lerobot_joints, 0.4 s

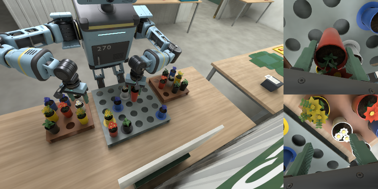R joints 125 61 -105 121 -86 83 -88, 419 -283 130, 0 1 -100, -56 -83 -1, 67. L joints 100 17 -78 97 81 -100 44, 461 27 116, -1 0 -100, -56 -83 1, 50. Torso joints 446. Base. Camera 923 -218 708, -55 35 -76, 44 89 10
{"right_j1.pos": 125.2, "right_j2.pos": 61.0, "right_j3.pos": -105.4, "right_j4.pos": 120.6, "right_j5.pos": -85.9, "right_j6.pos": 83.2, "right_j7.pos": -87.6, "right_grip.pos": 61, "left_j1.pos": 100.4, "left_j2.pos": 16.5, "left_j3.pos": -78.0, "left_j4.pos": 96.8, "left_j5.pos": 80.5, "left_j6.pos": -99.8, "left_j7.pos": 44.3, "left_grip.pos": 45, "t1.pos": 446.0, "forward.pos": 0.0, "left.pos": 0.0, "turn_left.pos": 0.0}

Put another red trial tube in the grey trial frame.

{"right_j1.pos": 124.6, "right_j2.pos": 65.3, "right_j3.pos": -107.7, "right_j4.pos": 124.9, "right_j5.pos": -88.5, "right_j6.pos": 81.8, "right_j7.pos": -87.4, "right_grip.pos": 61, "left_j1.pos": 99.6, "left_j2.pos": 11.8, "left_j3.pos": -80.2, "left_j4.pos": 93.1, "left_j5.pos": 78.7, "left_j6.pos": -97.6, "left_j7.pos": 45.5, "left_grip.pos": 42, "t1.pos": 446.7, "forward.pos": 0.0, "left.pos": 0.0, "turn_left.pos": 0.0}
